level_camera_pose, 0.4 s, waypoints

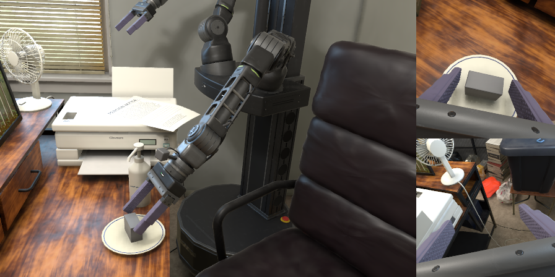R -340 298 1693, -64 61 -47, -57 4 82, 110. L -154 601 798, -63 71 -32, -45 0 89, 82. Camera 656, 2 42 91, 100 -5 0
R415575673436561453443504582110 L461650449437571468455500589082

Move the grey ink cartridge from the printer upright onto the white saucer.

R415574673436561453443504582110 L468639453437571468455500589082
